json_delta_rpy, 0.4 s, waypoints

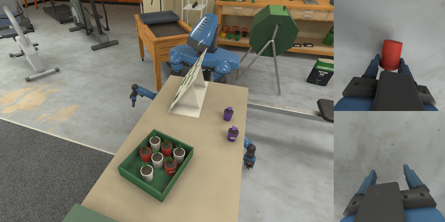R 267 -654 265, 8 -19 -98, -83 -55 4, 78. L 352 657 47, 3 16 -99, 13 98 16, 52. Base. Camera 1554 473 1573, -67 -36 -65, -46 89 -3

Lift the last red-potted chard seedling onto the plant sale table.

{"right": {"position": {"x": 0.0, "y": 0.0, "z": -0.1}, "rotation": {"roll": 0.1, "pitch": 0.0, "yaw": 0.0}}, "left": {"position": {"x": 25.0, "y": 3.4, "z": 105.3}, "rotation": {"roll": -2.5, "pitch": -25.5, "yaw": 3.1}, "grip": 0.53}, "base": {"forward": 0.0, "left": 0.1, "turn_left": 0.0}}
